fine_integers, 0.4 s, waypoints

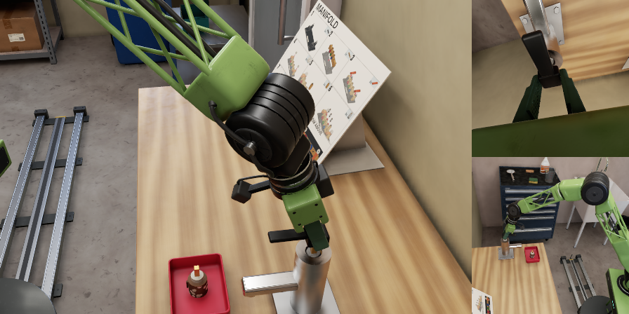R 962 -138 1060, 34 10 -93, -29 96 0, 33. Camera 908 -646 1616, -11 77 -63, 99 15 0
96159,-13782,106041,-4104,27498,706,3289

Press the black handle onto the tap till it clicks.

96132,-13883,105069,-4201,27486,725,0
